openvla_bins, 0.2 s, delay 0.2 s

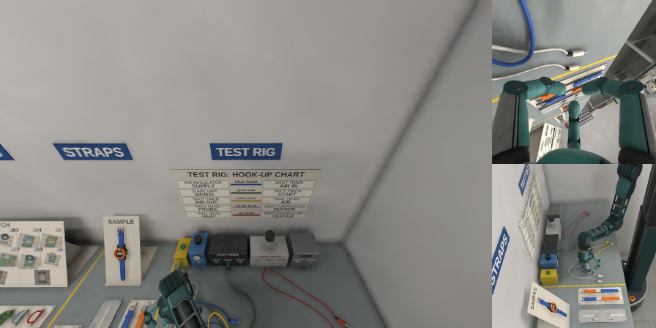R -304 575 571, -49 87 6, -38 -15 -91, 29, tips 0 -23 137, 19 11 136, -20 11 137. Base. Head 0 33. Camera 1668, 0 -84 -55

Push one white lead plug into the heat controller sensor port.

120 135 126 122 110 106 49 128 128 128 128 128 128 128 128 128 128 128 128 128 128
